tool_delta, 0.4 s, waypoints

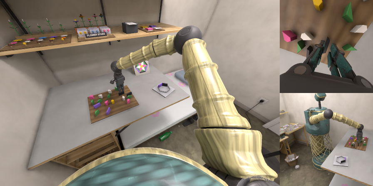R -177 578 644, -1 100 0, -57 -1 82, 19. Base. Head -10 44. Camera 653, 0 70 72, 100 0 0

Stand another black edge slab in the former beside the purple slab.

R500500526500500501500
